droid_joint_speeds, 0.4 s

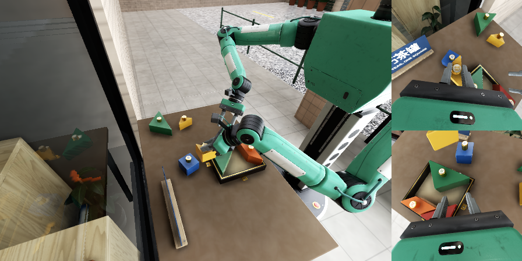R joints 76 52 -106 125 -150 47 62, 531 -130 121, 54 39 -75, 58 -81 -1, 46. L joints 40 13 -36 94 -138 75 -7, 687 1 175, 44 -53 -73, -77 -64 0, 23. Torso joints 695. Base. Camera 881 412 682, -25 -68 -68, -94 35 0

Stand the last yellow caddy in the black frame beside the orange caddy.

[-0.02, 0.16, 0.10, -0.20, 0.01, 0.17, 0.29, 0.59, -0.08, -0.21, -0.28, 0.38, -0.83, 0.33, 1.05, 1.00, 0.001, 0.000, 0.000, 0.000]
